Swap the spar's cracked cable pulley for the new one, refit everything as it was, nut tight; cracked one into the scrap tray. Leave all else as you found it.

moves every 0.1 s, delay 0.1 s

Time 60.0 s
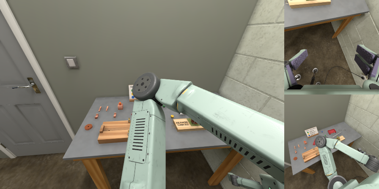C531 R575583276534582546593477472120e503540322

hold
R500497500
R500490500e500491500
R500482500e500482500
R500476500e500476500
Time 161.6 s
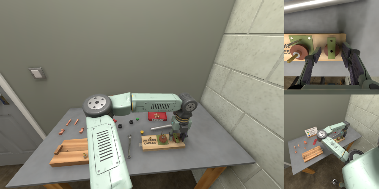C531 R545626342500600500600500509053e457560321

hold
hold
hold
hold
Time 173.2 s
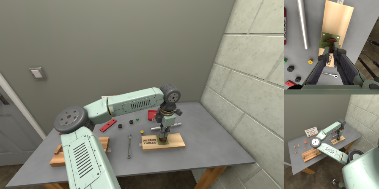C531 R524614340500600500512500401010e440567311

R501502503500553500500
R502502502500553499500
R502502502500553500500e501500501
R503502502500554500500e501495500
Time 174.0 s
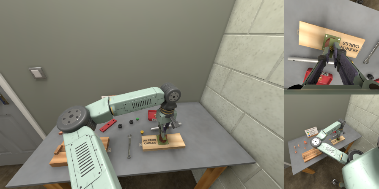C531 R525614341500600500402500483010e441566312

R503501500500553500500e502506503
R503501499500553500500e501496500
R503501499500553499500
R502501498500552499500
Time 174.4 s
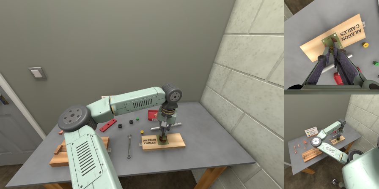C531 R526614341500600500417500555010e441566312

R502501498500549500500
R501501499500531500500
R501501499500513500500
hold
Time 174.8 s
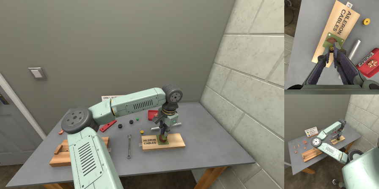C531 R526614341500600500450500587010e442570314

R500501500
R500501500499500500510
hold
hold
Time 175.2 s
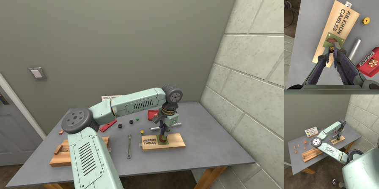C531 R526614340500600499451500587014e442570314

hold
R500500500501496500500
R499500501501478500500
R499500501500458500500
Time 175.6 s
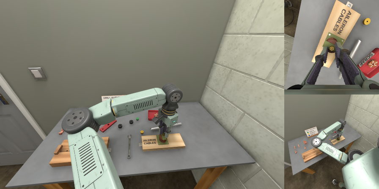C531 R526614341500600500441500581020e442569313

R498500501500448500500e497483494
R498500501500446500500
R498500501500445500500
R498499501500446499500
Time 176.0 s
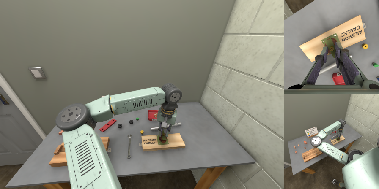C531 R525614341500600500401500516020e441562311

R498500500500446500500
R498500499500446500500
R498500499500445500500
R498500499500446500500
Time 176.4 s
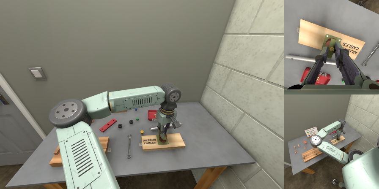C531 R524614341500600500419500442020e440555308

R498500499500446500500e498496497
R499499498500446500500
R499500498500445500500e499495497
R499500498500446500500e499500499
